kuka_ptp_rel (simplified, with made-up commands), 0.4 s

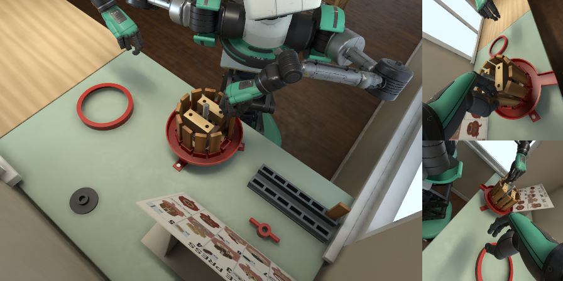R joints 128 119 -71 116 131 -106 -46, 271 -430 192, 0 0 -100, 51 86 0, 21, tips 15 28 124, 23 64 125, 6 65 126, -10 40 66, -22 39 60. L joints 124 31 -80 103 109 -64 -19, 469 -63 195, 21 -3 -98, 2 100 -2, 7, tips 15 -34 124, 23 -56 125, 6 -56 125, -10 -42 56, -22 -41 51. Torso joints 131. Base. Camera 975 -90 895, -50 -3 -87, -16 99 6

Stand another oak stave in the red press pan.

R: GRIP(21.3)
L: PTP_REL {A1 -0.07, A2 0.13, A3 -0.03, A4 0.24, A5 -0.09, A6 0.09, A7 0.09}
L: GRIP(0.0)
